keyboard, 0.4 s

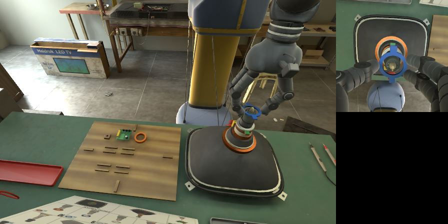R 227 322 343, -3 99 -10, -99 -1 12, 43, tips 0 -34 177, 15 33 178, -15 31 177. Base. Camera 625, -1 70 71, 100 1 0

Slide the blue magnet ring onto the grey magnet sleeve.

> f36 i5 l1 x15
